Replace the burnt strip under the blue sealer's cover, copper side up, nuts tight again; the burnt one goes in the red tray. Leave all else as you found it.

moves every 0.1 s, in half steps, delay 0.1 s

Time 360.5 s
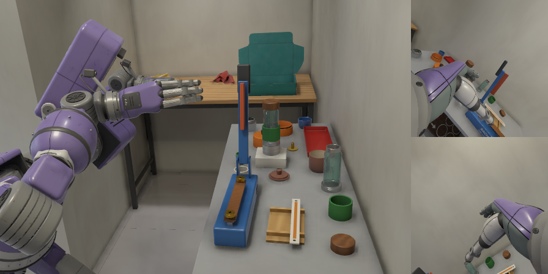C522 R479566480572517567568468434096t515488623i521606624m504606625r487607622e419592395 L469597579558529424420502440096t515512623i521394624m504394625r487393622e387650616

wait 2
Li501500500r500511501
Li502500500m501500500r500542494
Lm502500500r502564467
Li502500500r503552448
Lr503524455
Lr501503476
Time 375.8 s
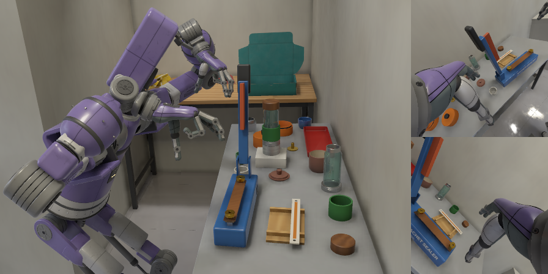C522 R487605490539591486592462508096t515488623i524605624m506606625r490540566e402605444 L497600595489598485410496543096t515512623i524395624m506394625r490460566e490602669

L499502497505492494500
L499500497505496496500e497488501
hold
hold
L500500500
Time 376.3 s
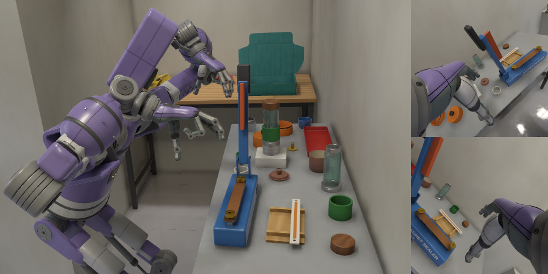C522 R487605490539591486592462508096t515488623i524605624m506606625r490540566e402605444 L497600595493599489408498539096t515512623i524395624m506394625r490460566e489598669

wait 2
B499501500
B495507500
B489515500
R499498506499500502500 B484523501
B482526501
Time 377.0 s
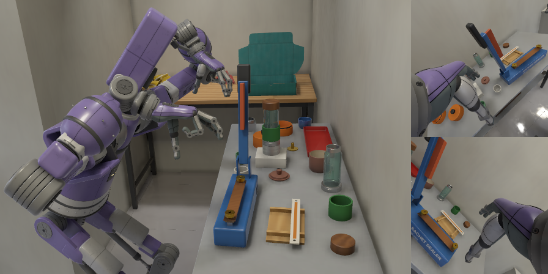C522 R486605494539591486592462508096t515488623i524605624m506606625r490540566e401605448 L495601599493599489408498539096t515512623i524395624m506394625r490460566e488598672

R502500501500500500500 B482526500
R501500498 B486521500
B491513500
hold
hold
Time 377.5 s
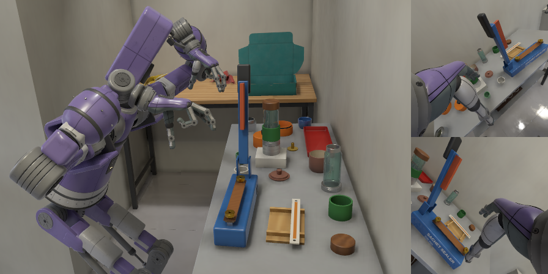C522 R482604508538591486592462508096t515488623i524605624m506606625r490540566e398605461 L491601613493599489408498539096t515512623i524395624m506394625r490460566e484598686

hold
hold
hold
hold
hold
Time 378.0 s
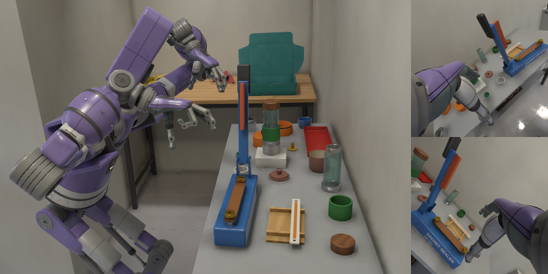C522 R482605507538591486592462508096t515488623i524605624m506606625r490540566e398605461 L492601612493599489408498539096t515512623i524395624m506394625r490460566e484598686

R505510494501500503500t500504501i500493501m500496500 Lt500496501i500507501m500504500
R513520489503502506500t500510501i500487501m500490500 L501502498t500490501i500513501m500510500
R518528482504502509500t500511501i500486501m500488500 L501512485503496499500t500489501i500514501m500512500
R519530481503502508500t500513500i500489500m500488500 L501522471505490498500t500487500i500511500m500512500
R519530481503502508500t500512500i500489500m500488500 L504532457508486497500t500488500i500511500m500512500
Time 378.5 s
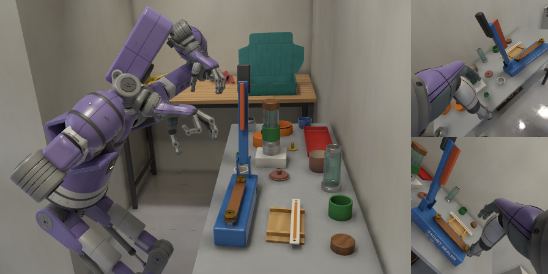C522 R485609505534593488594467506081t515498624i524592626m506596625r490540566e398606461 L492602610494599490407498537081t515502624i524409626m506405625r490460566e485597685

R518528482504502509500t500513500i500489500m500488500 L504540448510482498500t500487500i500511500m500512500e529466452
R518528482504502509500t500513500i500489500m500488500 L503542441510480498500t500487500i500511500m500512500e533462441
R518530482503502508500t500512500i500495500m500488500 L502544436511480497500t500488500i500505500m500512500e540464422
R518530482503502508500t500503500i500495500m500495500 L503546429511480497500t500497500i500505500m500505500e535458415
R518528482504502509500t500502500m500496500 L502544431511478497500t500498500m500504500e528456411
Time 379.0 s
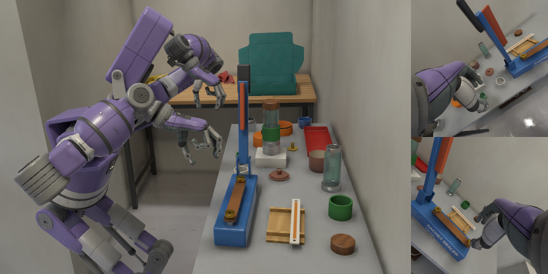C522 R490617500526596490597475504046t515517624i524577626m506577625r490540566e400608461 L493613595497600499402497520045t515483624i524423626m506423625r490460566e495589670

R517528484504502509500t500502500m500498500 L500542430511478497500t500498500e525460400
R518530482503502508500t501518497i499491499m500490498r500500498 L501540428511478497500t501482497i499509498m500509498r500499498e513456396
R518530482503502508500t500501500i500499500m500499500r501500500 L500536426513478497500t500499500i500501500m500501500r500499500e507460391
R518528482505502507500t500498500r500500501 L497532427511480497500t500502500r500500501e503474389
R518528482505502507500r500500501 L496532426511480497500e493472393
